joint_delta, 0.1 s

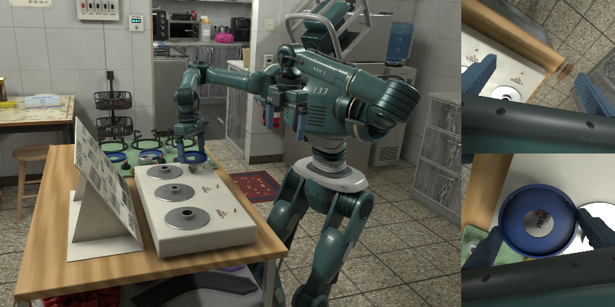R joints 101 60 -104 113 -79 81 -60, 405 -242 119, -7 12 -99, 93 36 -2, 103. L joints 113 39 -81 118 118 -102 84, 332 118 296, 0 0 -100, 0 100 0, 110. Torso joints 415. Base. Camera 1144 882 632, -59 -73 -35, -79 62 4

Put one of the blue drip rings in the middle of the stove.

R493382512387521494503491 L501500501498502499499500 T499 B500500500
